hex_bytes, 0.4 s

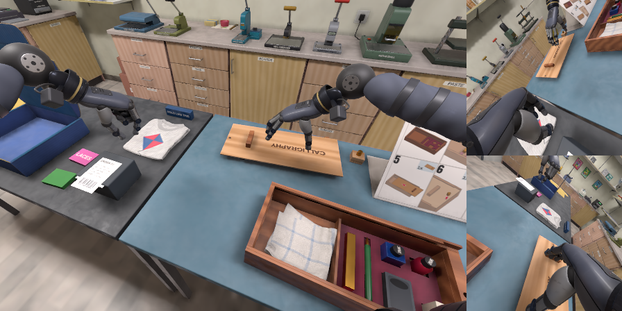R 162 390 449, 0 100 0, -91 0 40, 96, tips 15 -12 123, 21 106 124, 4 106 126, -12 107 121, -28 104 102. L -281 339 424, 0 100 0, -82 0 -57, 9, tips 15 -30 124, 15 -63 125, 6 -44 74, -10 -41 66, -22 -39 59. Base. Head -11 45. Camera 523, 0 71 71, 100 0 0

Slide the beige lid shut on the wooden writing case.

7AF89482C8018017C710F7FF8B581A80477B8107FF7A48007FF78A8017FF7BD826800800800800800800E82800800800800800800800800800800800800800800800800800800800800
